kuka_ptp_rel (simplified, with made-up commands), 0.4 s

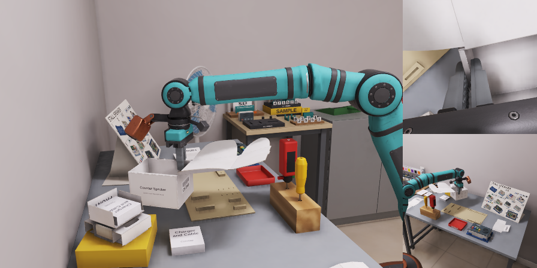R joints 20 19 74 0 86 13, 808 -271 149, 0 0 -100, 54 84 0, 5. Camera 998 720 515, -24 -94 -26, -96 26 -4

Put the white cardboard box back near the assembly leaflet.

PTP_REL {A1 4.00, A2 6.98, A3 -10.04, A4 0.12, A5 3.28, A6 -11.67}
GRIP(5.6)
